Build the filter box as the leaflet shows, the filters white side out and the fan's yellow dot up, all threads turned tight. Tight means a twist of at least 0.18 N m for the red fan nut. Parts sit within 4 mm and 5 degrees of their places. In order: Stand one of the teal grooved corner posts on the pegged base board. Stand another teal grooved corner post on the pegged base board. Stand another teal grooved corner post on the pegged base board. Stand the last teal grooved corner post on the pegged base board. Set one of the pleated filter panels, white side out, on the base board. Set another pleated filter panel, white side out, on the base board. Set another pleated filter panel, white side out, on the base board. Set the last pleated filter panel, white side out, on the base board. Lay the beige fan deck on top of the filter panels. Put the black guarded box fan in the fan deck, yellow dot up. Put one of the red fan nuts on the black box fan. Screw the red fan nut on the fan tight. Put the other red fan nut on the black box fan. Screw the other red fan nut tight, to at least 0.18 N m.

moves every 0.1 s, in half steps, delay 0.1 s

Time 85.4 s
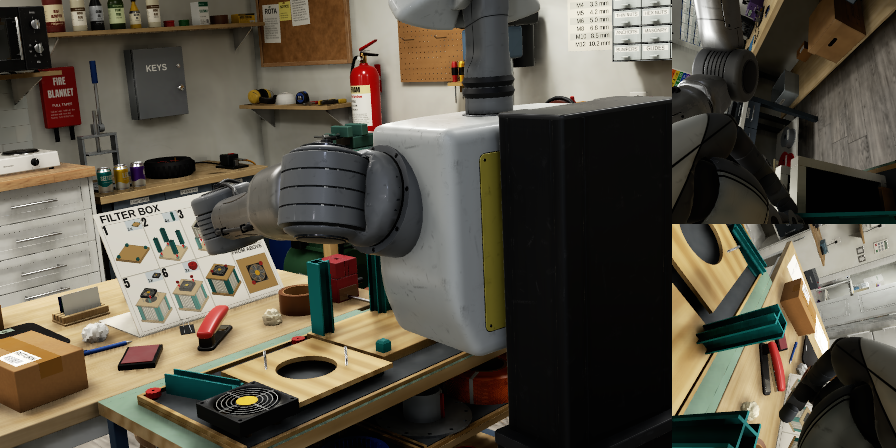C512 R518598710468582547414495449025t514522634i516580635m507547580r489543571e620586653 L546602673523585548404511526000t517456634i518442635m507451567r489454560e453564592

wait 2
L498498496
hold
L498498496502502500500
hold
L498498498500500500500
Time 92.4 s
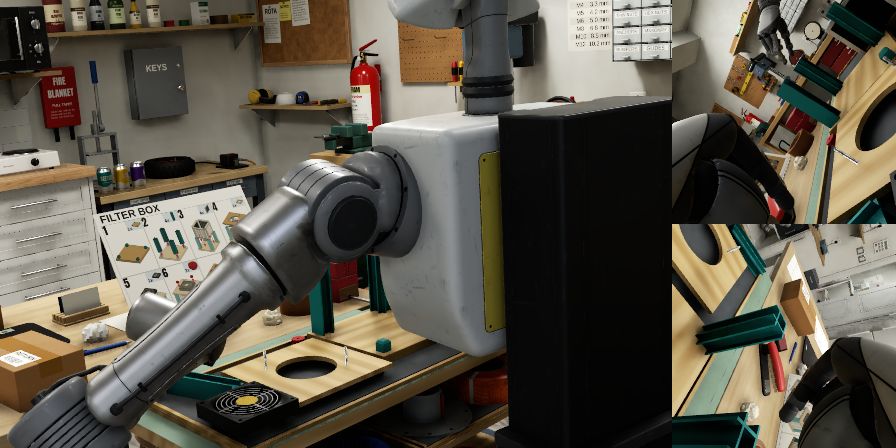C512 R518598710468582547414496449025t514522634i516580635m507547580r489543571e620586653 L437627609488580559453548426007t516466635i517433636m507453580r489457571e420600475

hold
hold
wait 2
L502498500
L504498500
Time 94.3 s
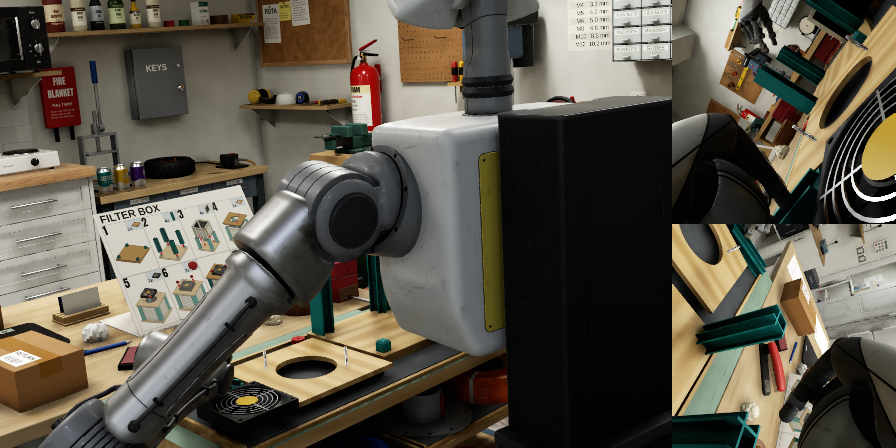C512 R518598710468582547414496449025t514522634i516580635m507547580r489543571e620586653 L438640609488581558454547425007t516466635i517433635m507453580r489457571e425606474

hold
hold
hold
Lt501496500i500502500
Lt501493500i500505500
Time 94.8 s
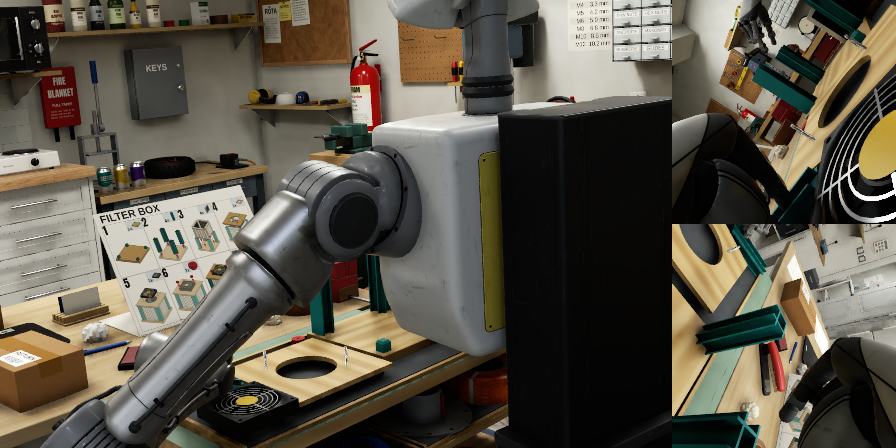C512 R518598710468582547414496449025t514522634i516580635m507547580r489543571e620586653 L438640609488581558454547425006t516465635i517434636m507453580r489457571e425606475

Lt501493500
Lt501494500i500505500
Lt501494500i501505500
Li501505500
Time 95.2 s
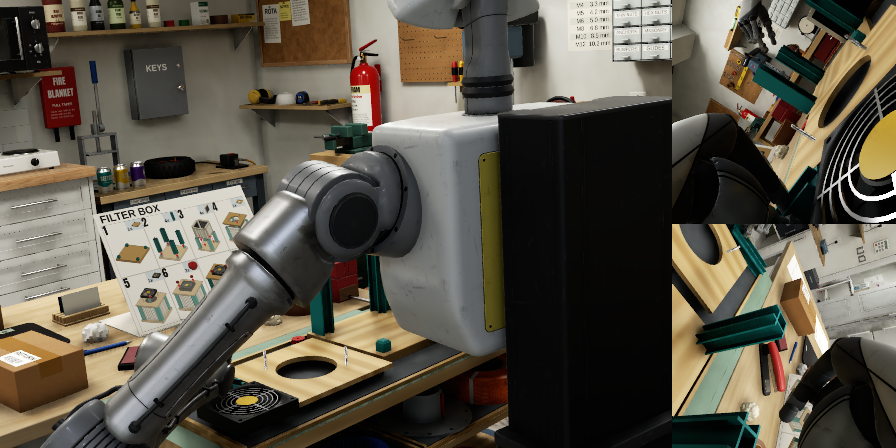C512 R518598710468582547414496449025t514522634i516580635m507547580r489543571e620586653 L438640609488581558454547425000t517458635i517439636m507453580r489457571e425606475

Lt501493497i501507497
Lt502481492i503518492m500500497r500499498
Lt504470485i506528485r500500497
Lt504468484i507531483m500500496r500500497
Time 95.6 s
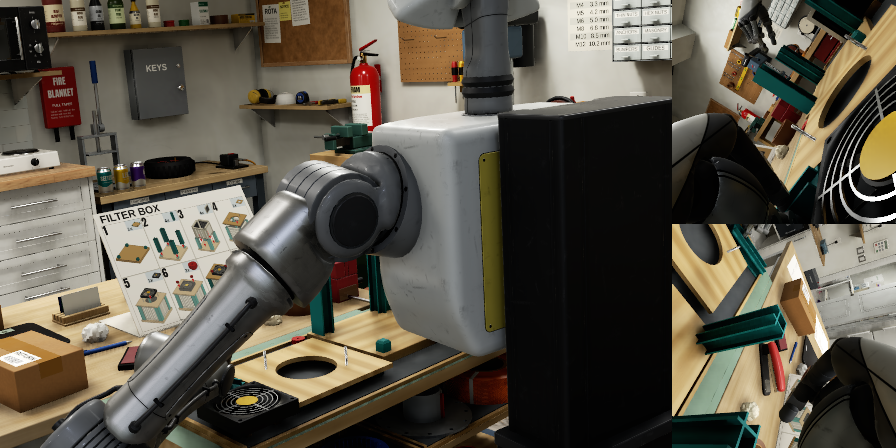C512 R518598710468582547414496449025t514522634i516580635m507547580r489543571e620586653 L438640609488581558454547425000t518455634i517440635m507453578r489456569e425606475

Lt503470485i506531484m500500497r500500497
L502500500t503470485i506530484m500500497r500500497
Lt503470485m500500497r500500497
L502498498t503470485m500500497r500499497
L502492498t503470485m500500497r500499497
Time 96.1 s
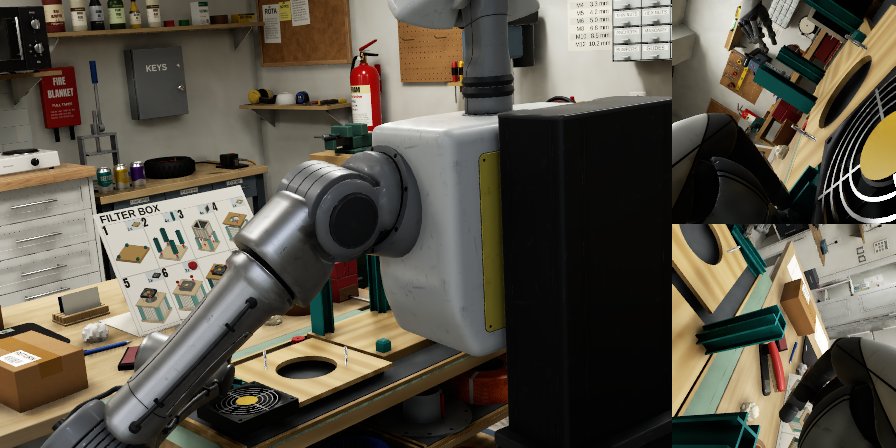C512 R518598710468582547414496449025t514522634i516580635m507547580r489543571e620586653 L438640609488581558454547425000t518455634i518441635m507453573r489456564e425606475

L500478500t503470485m500500497r500499497
L500466500t503470485m500500497
L500456498t503471485m500499497r500499498
L502450498502500500500t503471485
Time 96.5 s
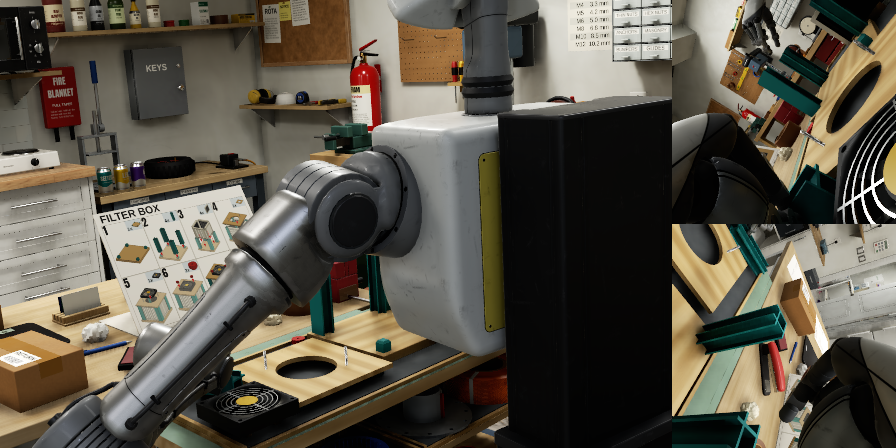C512 R518598710468582547414496449025t514522634i516580635m507547580r489543571e620586653 L438634609488581558454547425000t518455634i518441635m507452569r489455561e423604475

L500456498t503471486r500499499
L502468498t503471486
L500484498t503471486r500499500
Lt503471486
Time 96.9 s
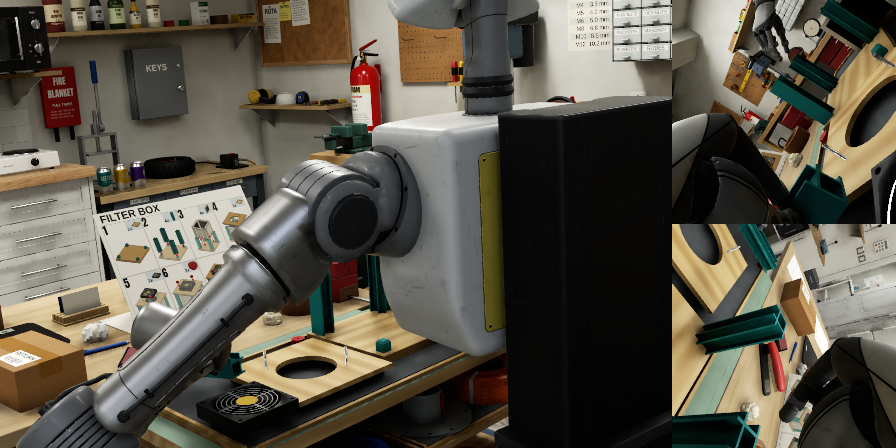C512 R518598710468582547414496449025t514522634i516580635m507547580r489543571e620586653 L438628609488580558454547425000t518455634i518441635m507451568r489454560e421601475

L500498498t503471486
Lt503471486
L502496498t503471486
L502488500498502496500t503471486
L504476502495502491500t503471486
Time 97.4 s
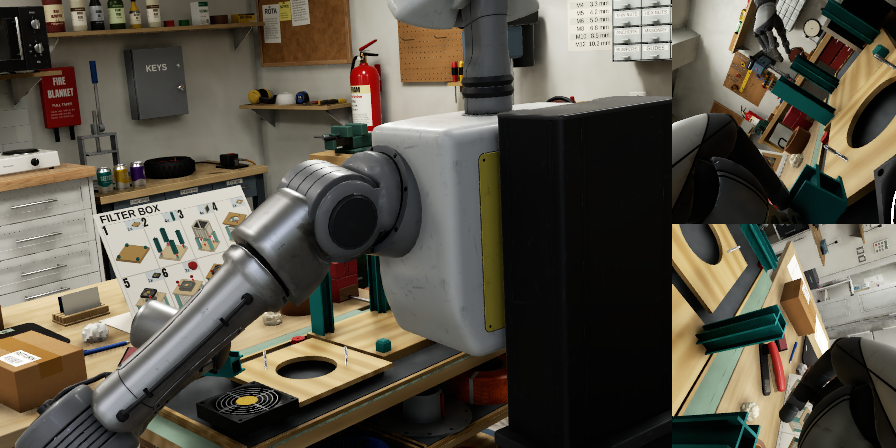C512 R518598710468582547414496449025t514522634i516580635m507547580r489543571e620586653 L438627609489581558454548425000t518455634i518441635m507451568r489453560e420600475

L508458505490504483500t503471486i506531484
L515444511486506477500t503471486
L526436518484508472500t503471486
L536436523483508470500t503471486e455444556
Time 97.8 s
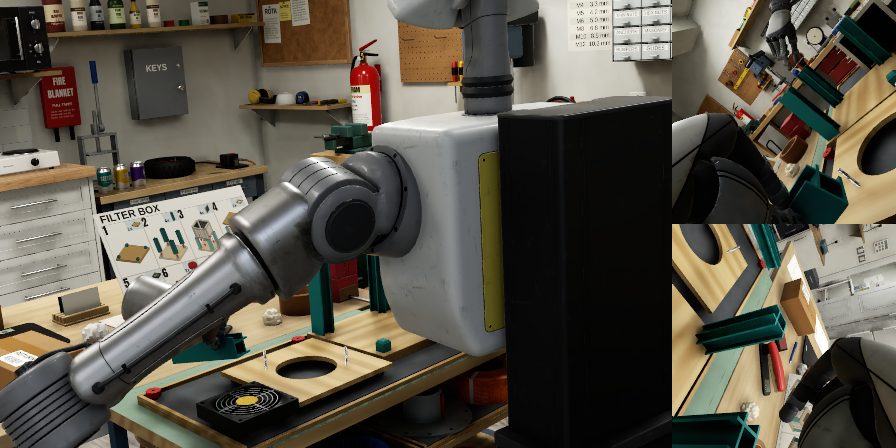C512 R518598710468582547414496449025t514522634i516580635m507547580r489543571e620586653 L441619611501586552458547423000t518455634i518441635m507452568r489453560e414592479

L546442528481508470500t503470486
L551448533479508470500t503470486
L555456535479508468500t503470485
L559464537479508468500t503470485
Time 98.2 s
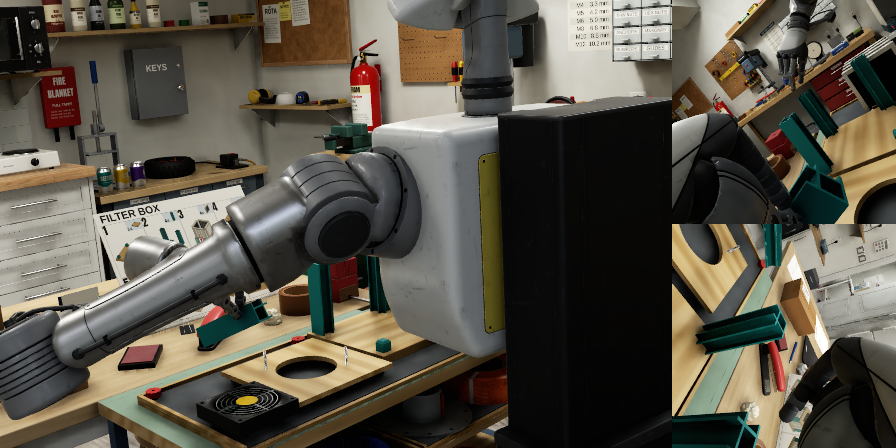C512 R518598710468582547414496449025t514522634i516580635m507547580r489543571e620586653 L452607617525590536464544418000t518455634i518441635m507452568r489453560e405581495

L561470540481508470500t503470485
L563474540479508470500t503470485
L565478540479508470500t503471485
L567482540478508472500t503471485
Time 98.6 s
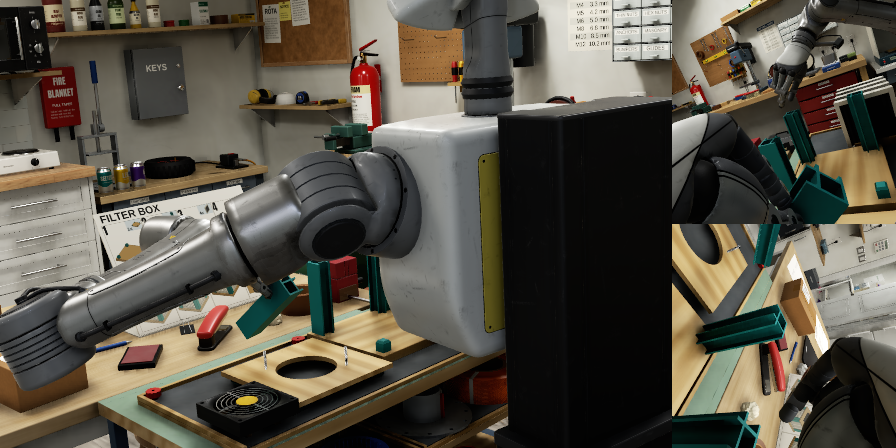C512 R518598710468582547414496449025t514522634i516580635m507547580r489543571e620586653 L466602625546586520468538413000t518455634i518441635m507452568r489453560e404581512

L566486542478508472500t503471485i506531483
L566490542476506472500t503471486
L567494540476506472500t503471486
L567498540476506472500t503471486
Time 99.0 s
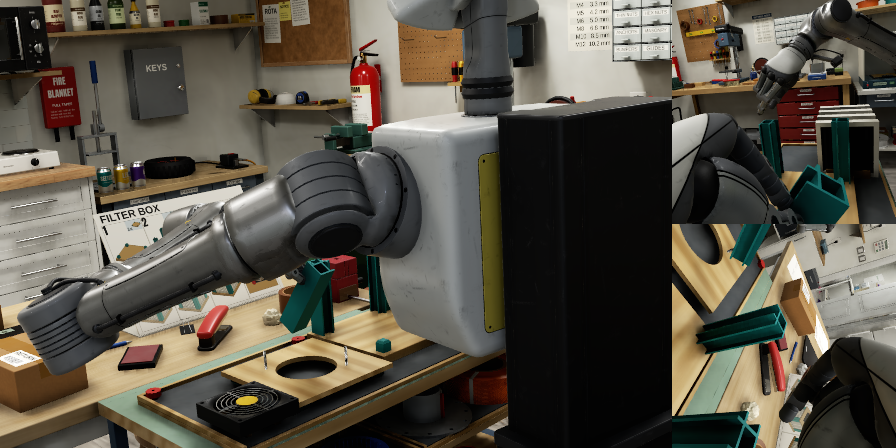C512 R518598710468582547414496449025t514522634i516580635m507547580r489543571e620586653 L481600634564577503470529409000t518455634i518441635m507452568r489453560e408583529

L564500542476508474500t503471486
L566504542476508474500t503471486
L567510540476506474500t503471486
L565516538476506474500t503471486
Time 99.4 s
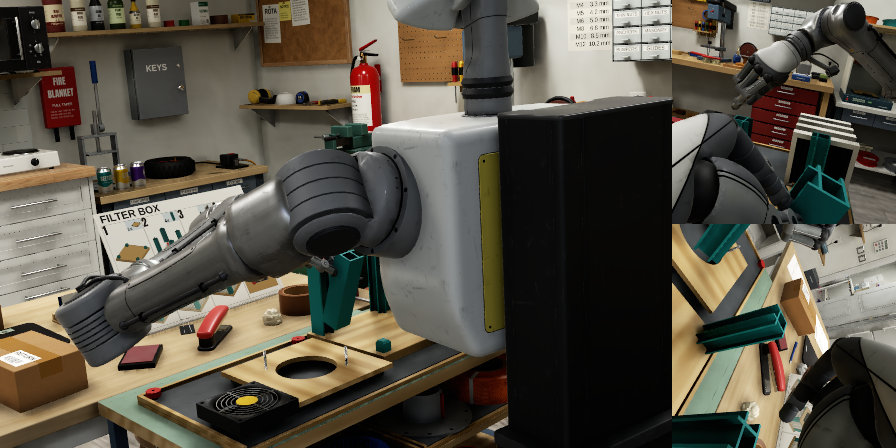C512 R518598710468582547414496449025t514522634i516580635m507547580r489543571e620586653 L495601642577562487469518407000t518455634i518441635m507452568r489453560e416588544

L557522533478506476500t503471486
L548524528480506480500t503471486
L532524519485504485500t503471486
L519518512491502491500t503471486
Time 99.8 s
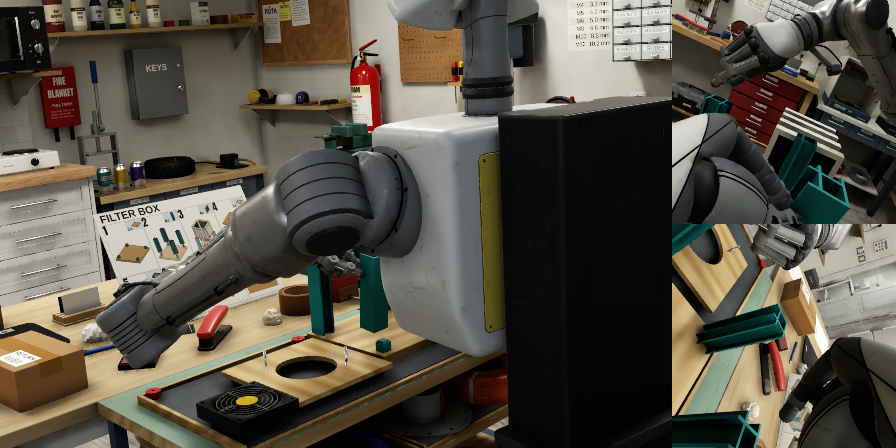C512 R518598710468582547414496449025t514522634i516580635m507547580r489543571e620586653 L506605648584547474467509406000t518455634i518441635m507452568r489453560e425593554

L508510503494500495500t503471486
L502500498t503471486
Lt503471486
Lt503471486
Lt503471486
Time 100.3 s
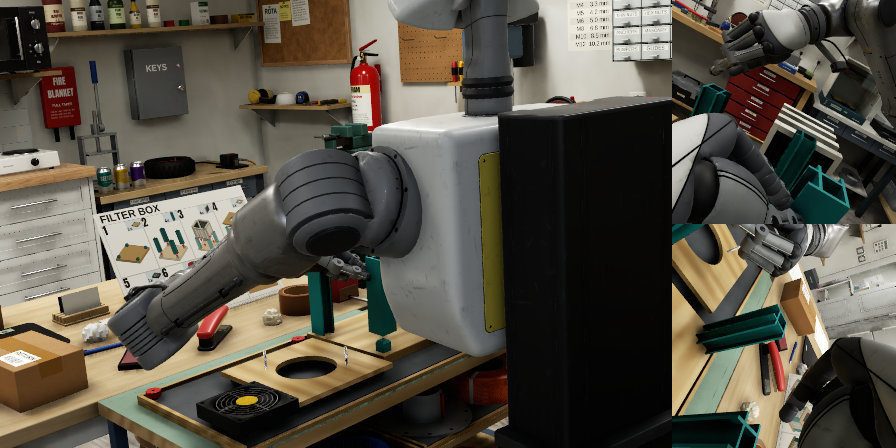C512 R518598710468582547414495449025t514522634i516580635m507547580r489543571e620586653 L507607649585545473467507406000t518455634i518441635m507452568r489453560e427594555

Lt503471486
L498498496t503471486
Lt503471486
Lt503471486
L498498498t503471486
Lt503471486
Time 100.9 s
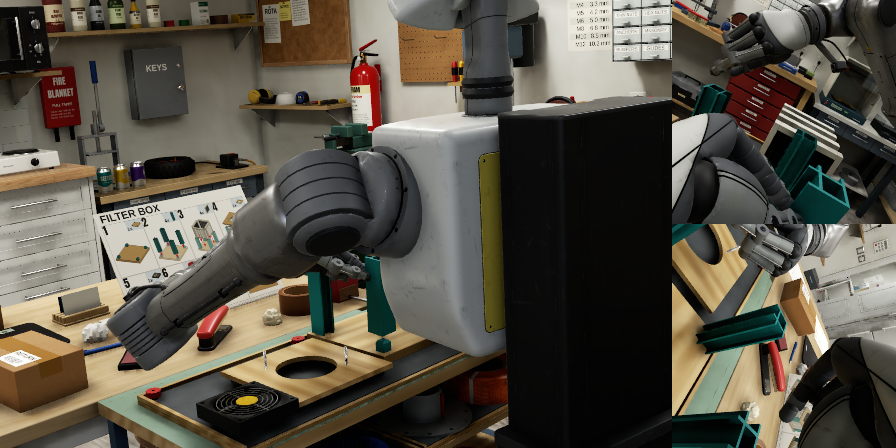C512 R518598710468582547414495449025t514522634i516580635m507547580r489543571e620586653 L507607649585545473467507406000t518455634i518441635m507452568r489453560e426594555

Lt503471486
Lt503471486
L500502498496500498500t503471486
L498506498494500497500t503471486
L498512500492500497500t503471486i506531483
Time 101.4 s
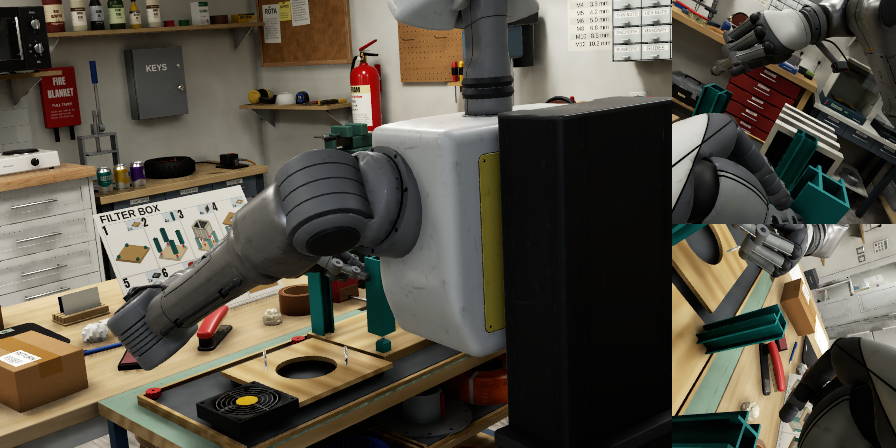C512 R518598710468582547414495449025t514522634i516580635m507547580r489543571e620586653 L507607649586544472467506406000t518455634i518441635m507452568r489453560e427595555

L498514500t503471486
L500516498496498500500t503471486
L500518496t503471486
L500524496500500500500t503471486
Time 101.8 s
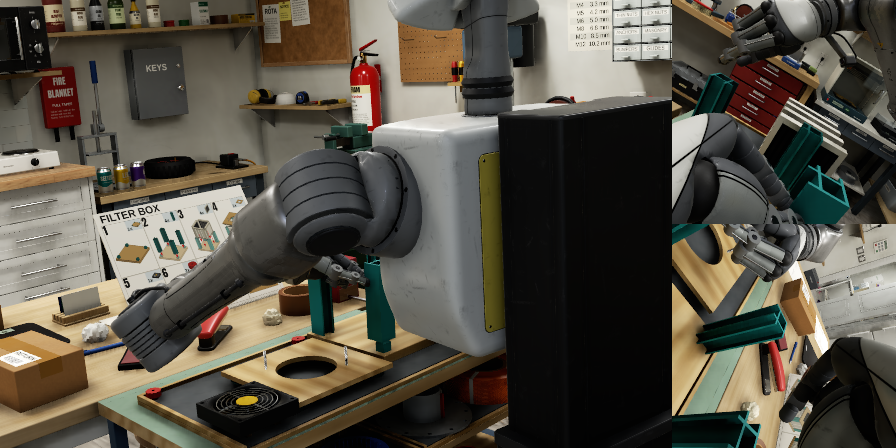C512 R518598710468582547414495449025t514522634i516580635m507547580r489543571e620586653 L506611649586542471468502405000t518455634i518441635m507452568r489453560e428596555

L498524498t503471486
L498520498t503471486
L498512498t503471486
Lt503471486
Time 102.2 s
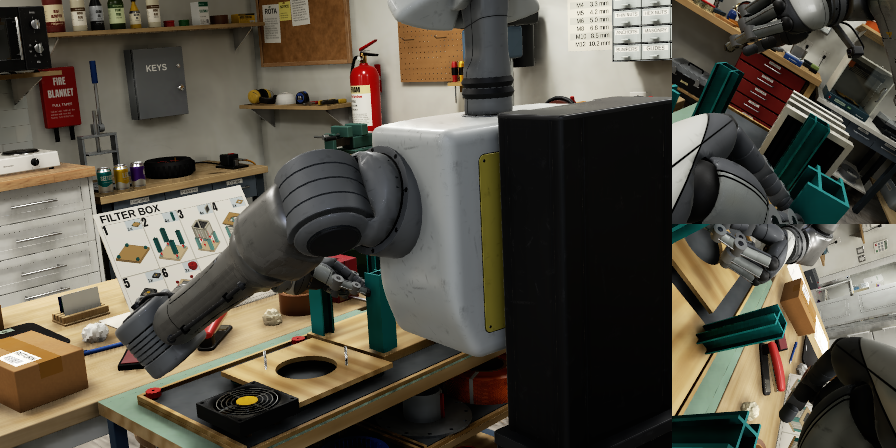C512 R518598710468582547414495449025t514522634i516580635m507547580r489543571e620586653 L506616649586542471467503406000t518455634i518441635m507452568r489453560e429598555

Lt503471486
Lt503471486
Lt503471486
L500498498t503471486
Lt503471486
Lt503471486
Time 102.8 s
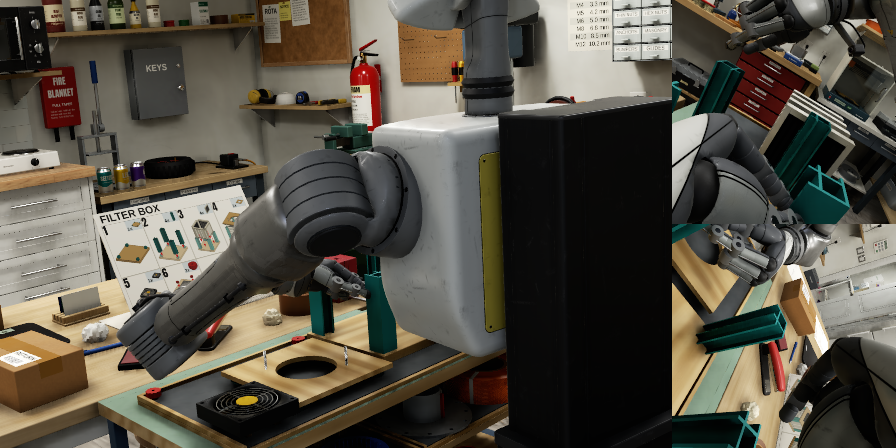C512 R518598710468582547414495449025t514522634i516580635m507547580r489543571e620586653 L506616649586542471467502406000t518455634i518441635m507452568r489453560e430598555

Lt503471486
Lt503471486
Lt503471486
Lt503471487
Lt503471487
Lt502479491i504523489
Lt500494498i501507498
Lt500500499i499500500
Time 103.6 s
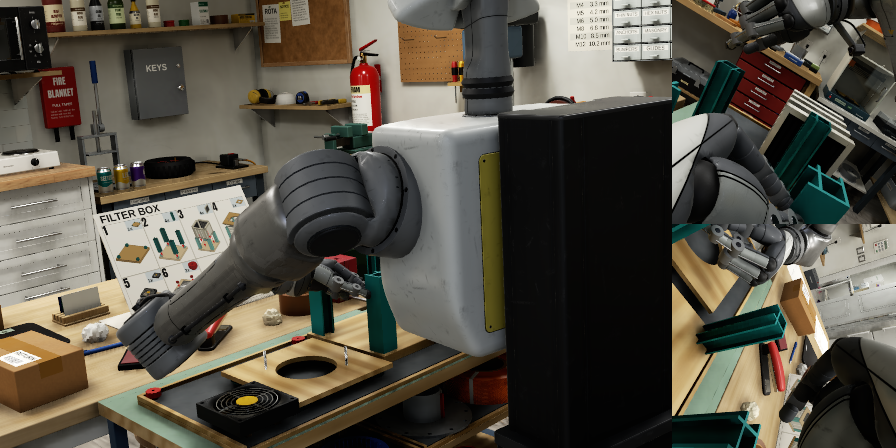C512 R518598710468582547414495449025t514522634i516580635m507547580r489543571e620586653 L506616649586542471467502406000t518455634i518441635m507452568r489453560e429598555

Lt500501500i499499500
hold
Lt500500499i500499500
Lt500502499i500497499
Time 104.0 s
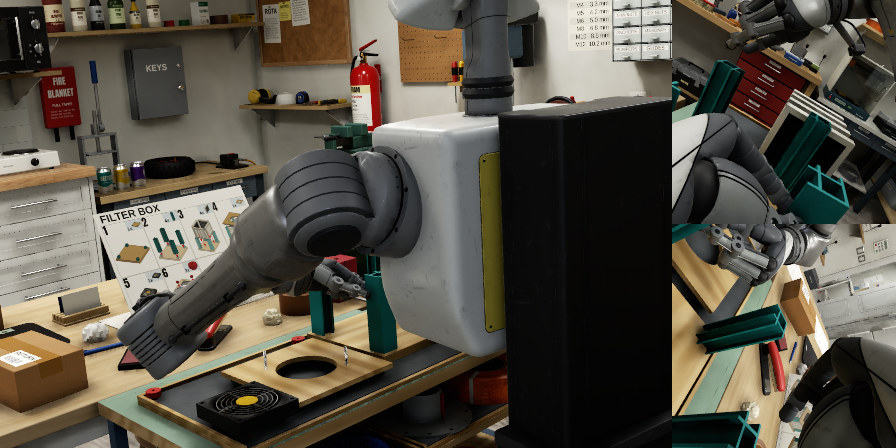C512 R518598710468582547414495449025t514522634i516580635m507547580r489543571e620586653 L506616649586542471467502406000t517458634i517439636m507452568r489453560e429598555

Lt499507500i500494499m500500502r500502503
Lt499508500i499494499m500500505r500503507
Lt499505500i499497500m500503506r500503507
L500496496i500500501m500501507r500501506
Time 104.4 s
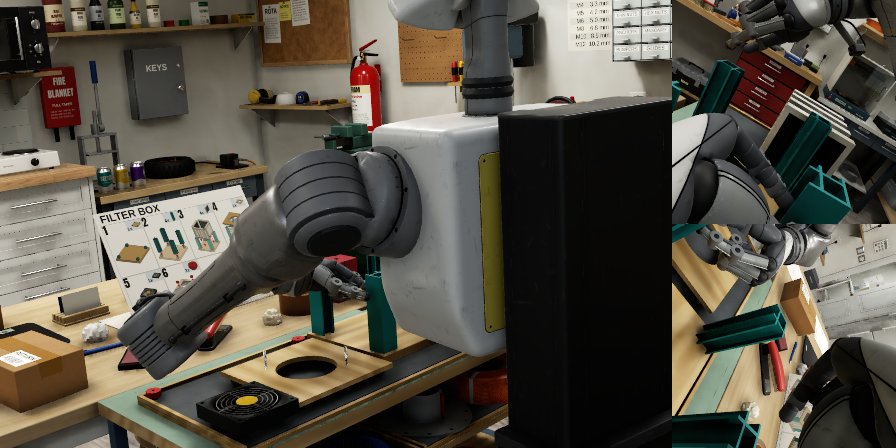C512 R518598710468582547414495449025t514522634i516580635m507547580r489543571e620586653 L506616649586542471467502406006t516465634i517433635m507453573r489456567e429598555

L500488496t500500501m499499504r500500504
L498476496m499499505
L498456498m500500502r500500502
L500442498m500500502
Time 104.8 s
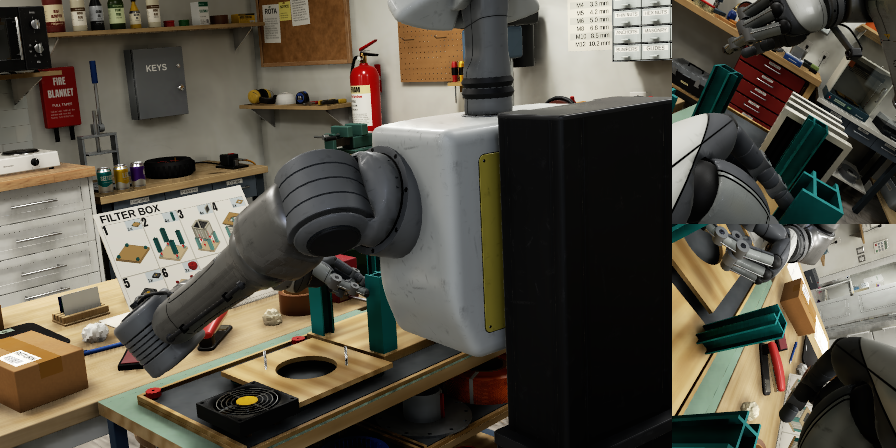C512 R518598710468582547414495449025t514522634i516580635m507547580r489543571e620586653 L506611649586542471467502405006t516465635i517434636m507453579r489456571e428596555

L500442498m500500502
L500456496
L500474496
hold
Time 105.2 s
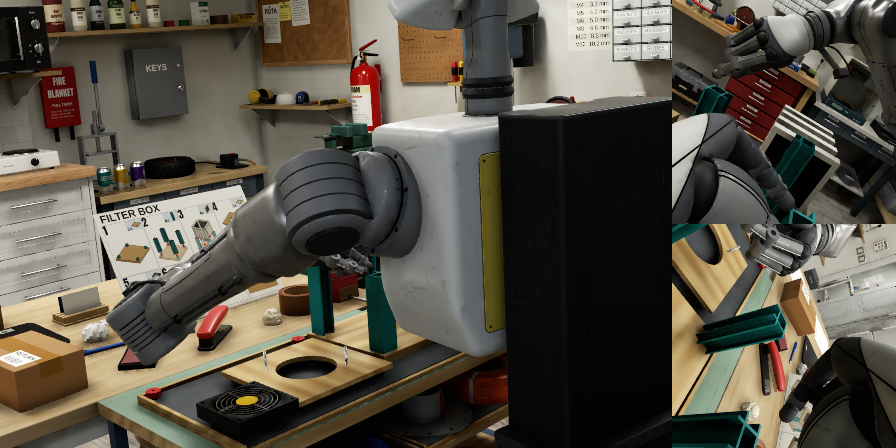C512 R518598710468582547414495449025t514522634i516580635m507547580r489543571e620586653 L506602649586542471467502406006t516465635i517434636m507453580r489457571e426592556

hold
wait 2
R500496496
R500488496e496492502 L498490498e502488504
R500474498e496478502 L498474498e502474504
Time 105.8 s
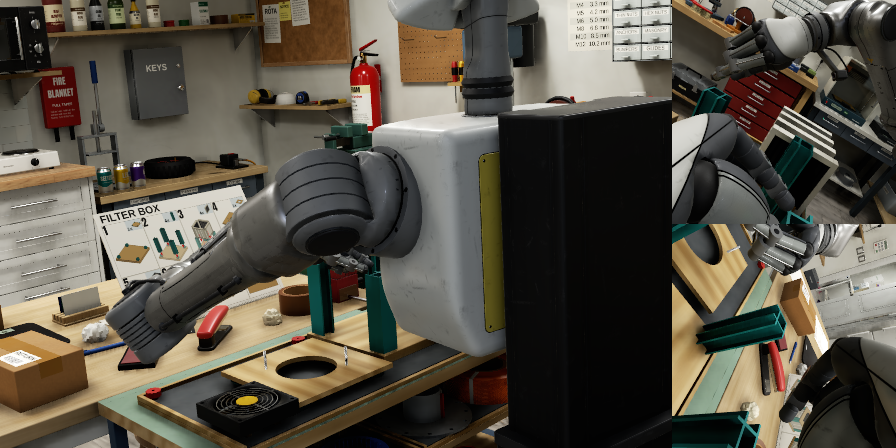C512 R518597710468582547414495449025t514522634i516580635m507547580r489543571e620586653 L506602649586542471467502406006t516465635i517434636m507453580r489457571e426592556

R500458498e494464501 L500458498e502462504
R500446496e494456503 L500448496e502456504
R498446496e494454503 L500448496e502454504
R498450498e494454503 L500450496e502454504
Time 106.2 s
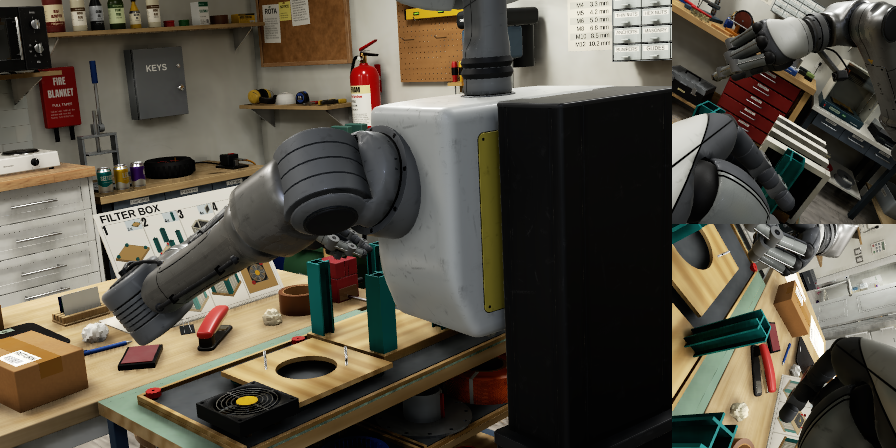C512 R518587710468582547414495449025t514522634i516580635m507547580r489543571e620577654 L506592649586542471467502406006t516465635i517434636m507453580r489457571e425583557

R498456498e496458502 L500456496e504458502
R500454498e496458502 L500454498e504458502
R500456496e496458500 L500456496e504458502
R500452496e496456502 L500454496e502456502
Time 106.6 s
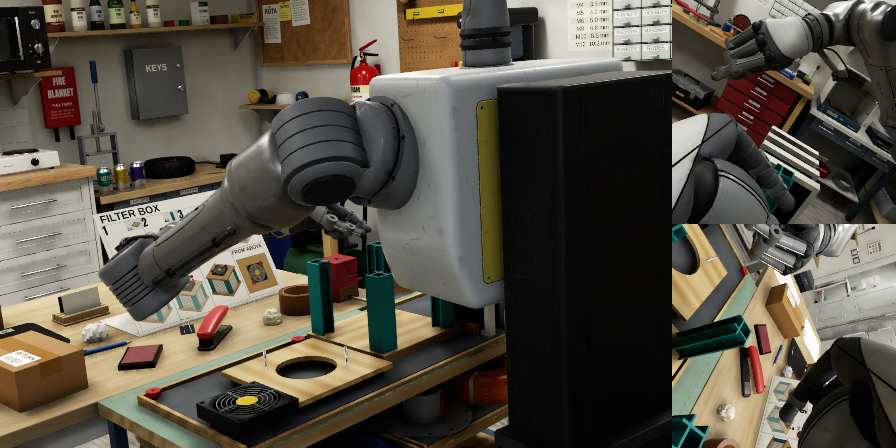C512 R518578710468582547414495449025t514522634i516580635m507547580r489543571e620568654 L506583649586542471467502406006t516465635i517434636m507453580r489457571e425574557

R498456496e496458502 L498456496e502458502
R498458498e494460501 L498460498e504460504
R500470498e494466497 L498470498e506464503
R500484496e496480498 L500484496e506480503
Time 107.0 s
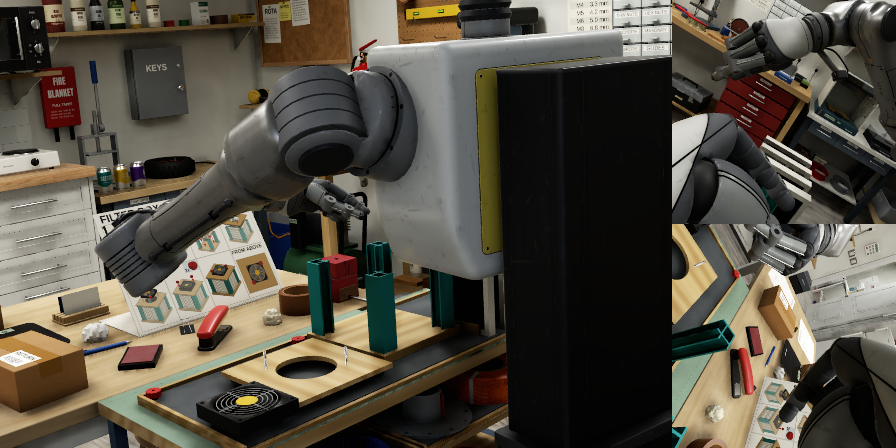C512 R518571710468582547414496449025t514522634i516580635m507547580r489543571e620560654 L506575649586542471467503406006t516465635i517434636m507453580r489457571e425565557

hold
hold
hold
hold
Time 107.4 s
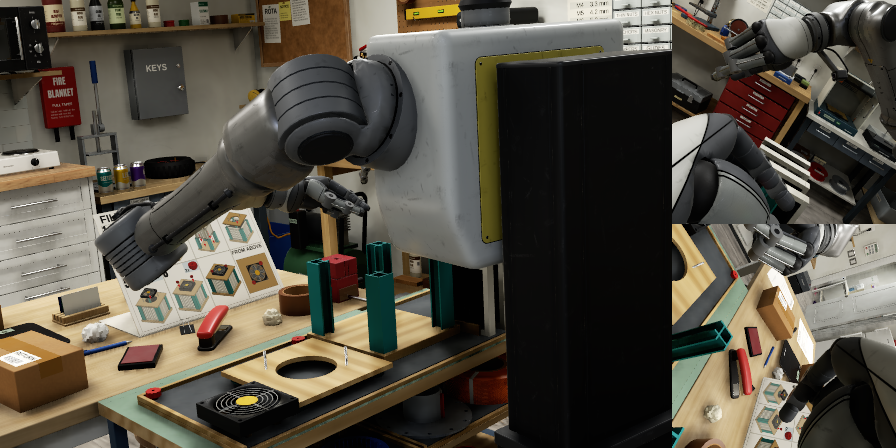C512 R518570710468582547414495449025t514522634i516580635m507547580r489543571e620559653 L506575649586542471467502406006t516465635i517434636m507453580r489457571e426564556

hold
B500495501
B499486504
B499475508
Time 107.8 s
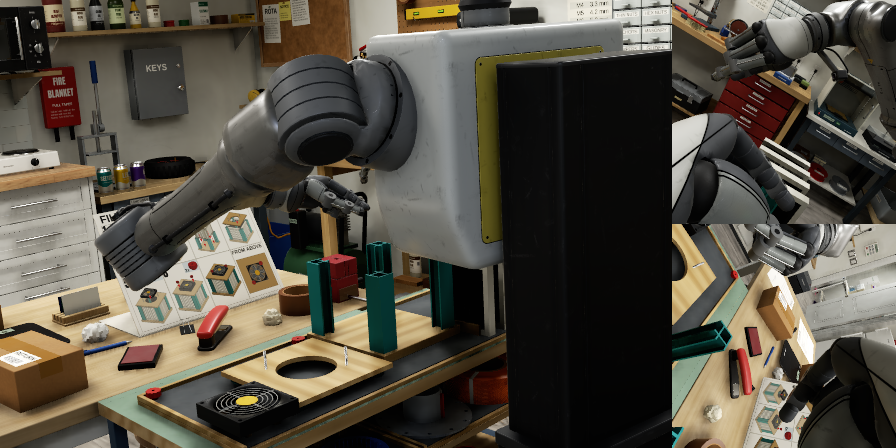C512 R519570710468582547414496449025t514522634i516580635m507547580r489543571e622559655 L507575650586542472468503405006t516465635i517434636m507453580r489457571e427564557

B498464512
B498454514
B497446516
B497440518
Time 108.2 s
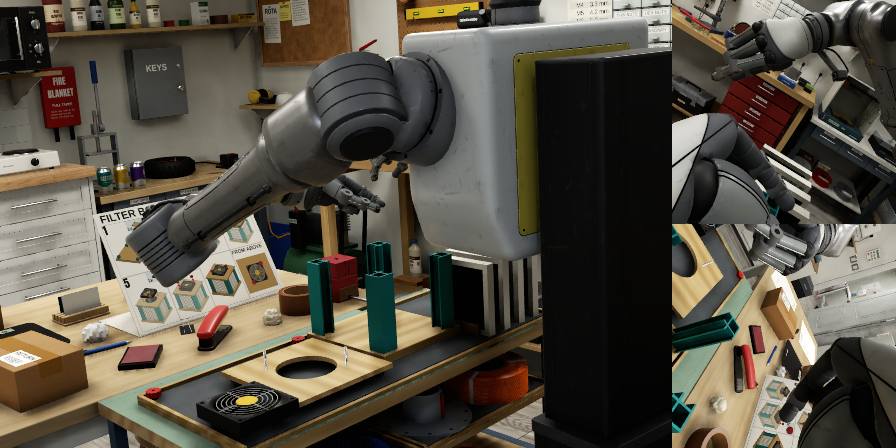C512 R527570718466582546416496446025t514522634i516580635m507547580r489543571e632559666 L518575657587542475471503404005t516465635i517434636m507453580r489457571e441564561

B497437520
B498434520
B498434520
B498436520
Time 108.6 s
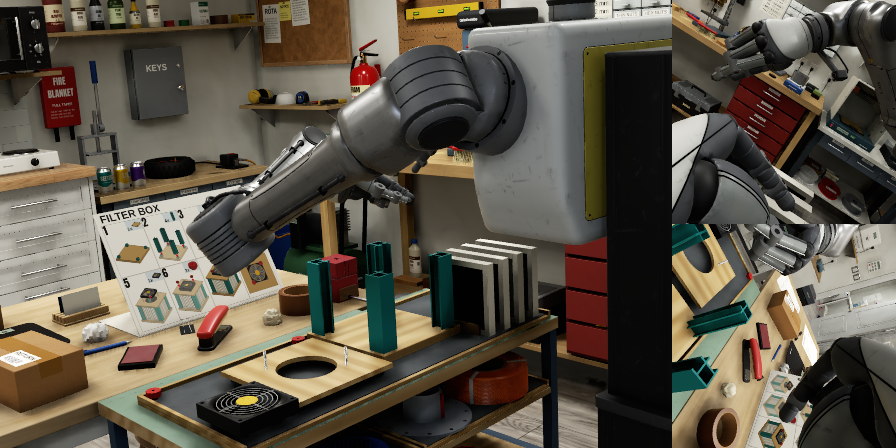C512 R539570731464582544419496441025t514522634i516580635m507547580r489543571e646559685 L533575669589542480477502403005t516465635i517434636m507453580r489457571e462564569

L500498498 B497441519
B497446516
B498453514
B499462511
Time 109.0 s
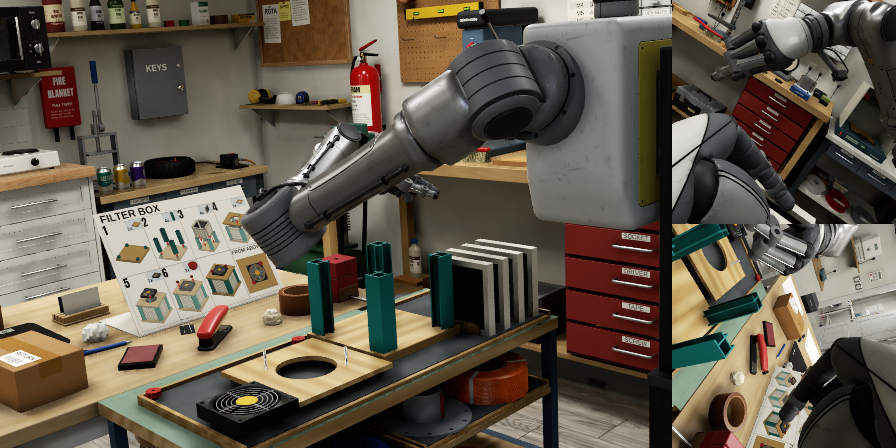C512 R548570741461582542422495437025t514522634i516580635m507547580r489543571e657559701 L546575680589542484482502402005t516465635i517434636m507453580r489457571e479564576

B499473508
B499484505
hold
hold
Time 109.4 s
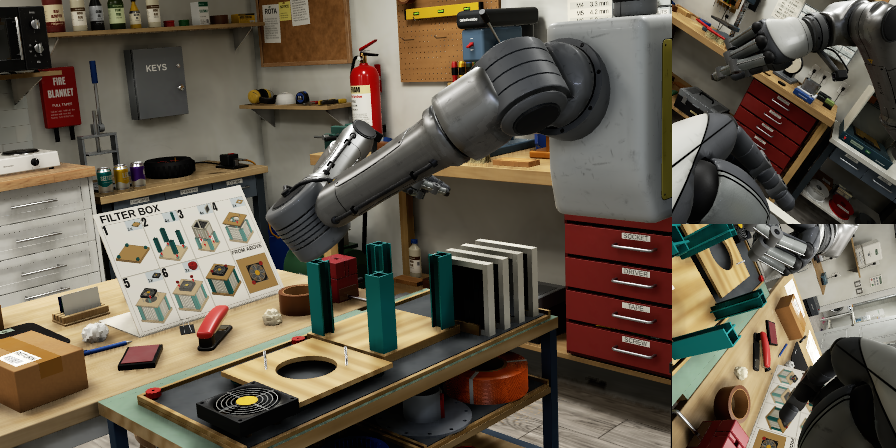C512 R551570746461582541424495436025t514522634i516580635m507547580r489543571e661559707 L550575684590542486483502401005t516465635i517434636m507453580r489457571e485565578

hold
hold
hold
hold
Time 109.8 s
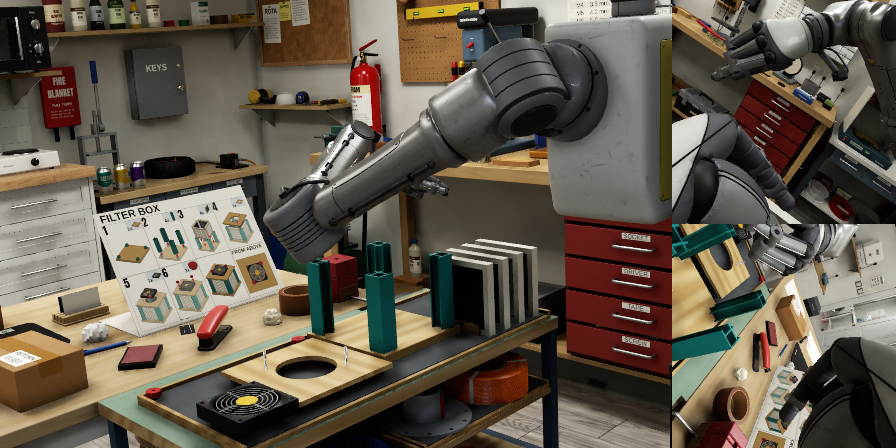C512 R551570745461582541423496436025t514522634i516580635m507547580r489543571e661559706 L549575683590542486483502401005t516465635i517434636m507453580r489457571e485564579

hold
hold
hold
Lt500503500i499496501m500500502
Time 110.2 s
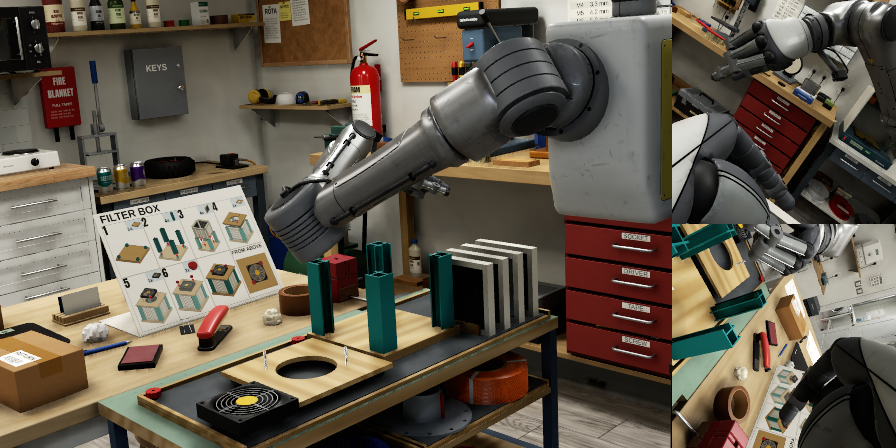C512 R551570745461582541423496436025t514522634i516580635m507547580r489543571e661559706 L549575683590542486483502401005t516465635i517434636m507453580r489457571e485564579

Lt497515502i500483503m499499517
Lt495531501i502471502m498480541
Lt494537499i506465499m499447549
Lt496529497i506472497m500444534
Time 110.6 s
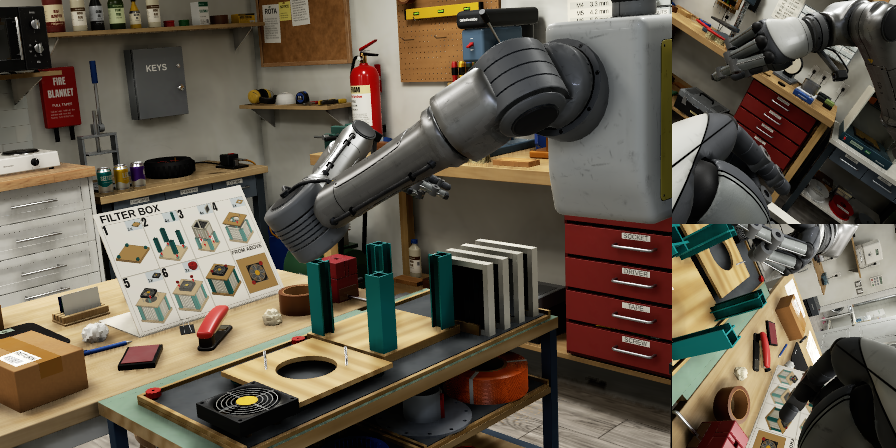C512 R551570745461582541423495436025t514522634i516580635m507547580r489543571e661559706 L549575684590542486483502401045t512488637i518410639m505443614r489457571e485564579

Lt498516497i506484497m502462512
Lm502481500
hold
R502498498 Lt500499500i501503501m500499499
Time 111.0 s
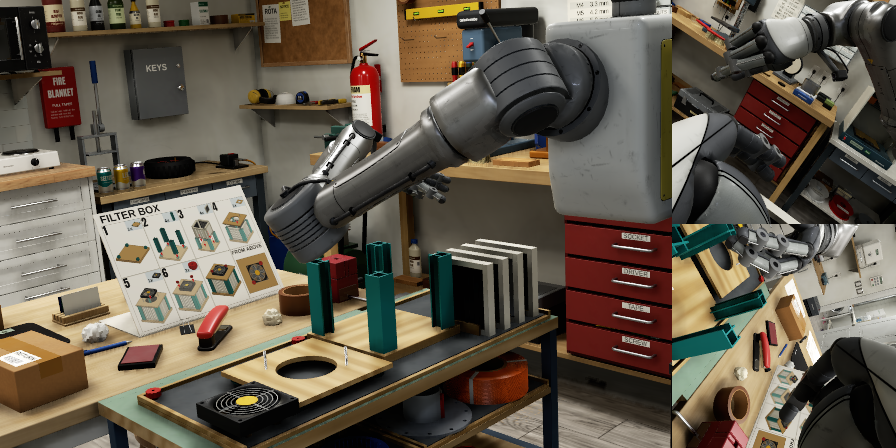C512 R551570745461582541423495436025t514522634i516580635m507547580r489543571e661559706 L549575683590542486483502401104t509510633i525388635m507389636r489457571e485564579

R512496501 L506498501502502504500t501496501i500507501m500506500
R528494507 L514498505501506508500t501493501i500510501m500509500
R553490517 L527500514503510516500t501491501i500510500m500510500
R576490529 L536500523506514525500t502490500i500509499m500510500
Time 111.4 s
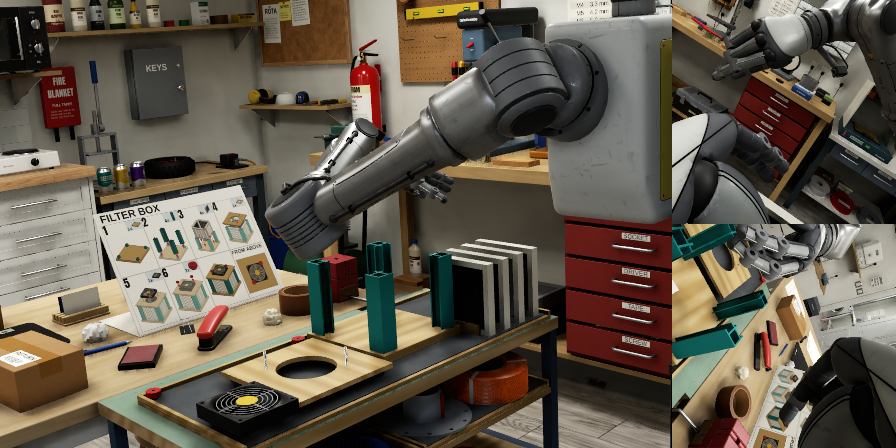C512 R556570747461582541423496436025t514522634i516580635m507547580r489543571e666558706 L552575685587547483479502402088t510502634i525399636m507398635r489457571e486562583

R589490534 L544504528507518531500t502491500i500509500m500511500
R597490537 L546506528509518533500t501491500i500509500m500511500
R599490537 L546510528511518533500t501491500i500510500m500511500
R599490537 L544512526513518531500t502490500i500511500m500511500
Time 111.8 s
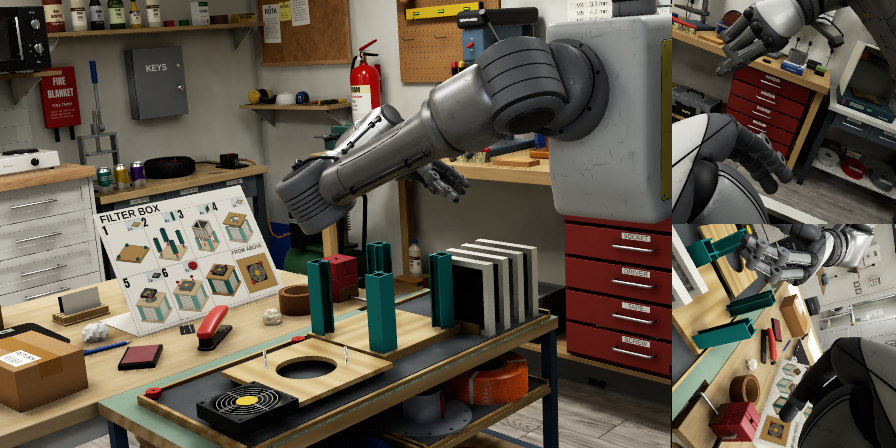C512 R576568755460582541424495436025t514522634i516580635m507547580r489543571e679554704 L560578691571566476466502406062t512491634i525411636m507412635r489457571e490555595

R599490537 L544514526513518531500t502491500i500511500m500511500
R597490537 L544516524513518531500t502491500i500511500m500510500
R595494535 L544518524513520531500t502490500i500505500m500505500
R589494532 L544520524515520530500t502490500i500505500m500504500
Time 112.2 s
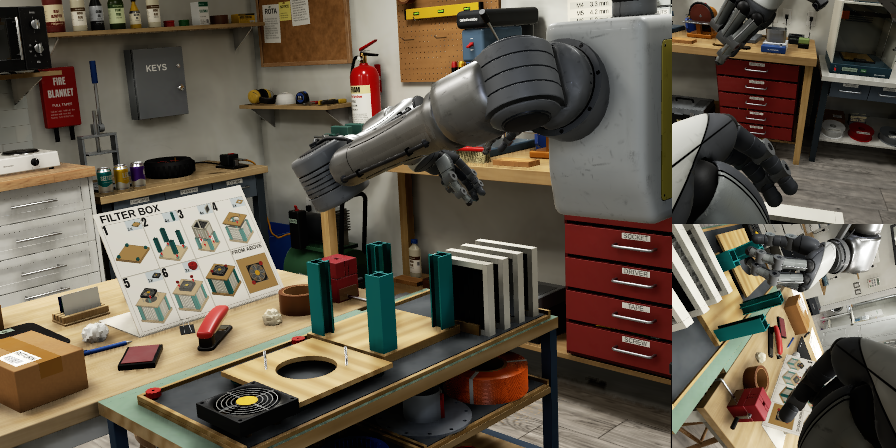C512 R596567763460582541424495436025t514522634i516580635m507547580r489543571e690550700 L568582697551582474453501412038t514479634i525424636m507425635r489457571e497549606

R572494527 L542524524517518530500t500495499i500505499m500505499r500500499
R549496516 L540526522519518530500t500501500i500502500m500501500r501500500e538478542
R526498506 L538526520519518530500t500499500
L539528518520518528500t500495499i500502499m500502499
